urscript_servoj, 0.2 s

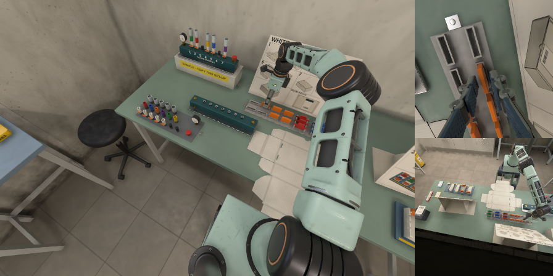R joints -1 72 36 51 -38 67 -58, 673 180 49, -1 -1 -100, 100 0 -1, 24. Torso joints 402. Base. Camera -21 168 702, 45 25 -86, 48 -88 0
servoj([-0.0220, 1.2516, 0.6323, 0.8880, -0.6620, 1.1727, -1.0195])
rq_move(211)
set_torso([0.402])
set_base([0.000, 0.000, 0.0000])

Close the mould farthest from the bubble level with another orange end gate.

rq_move(253)
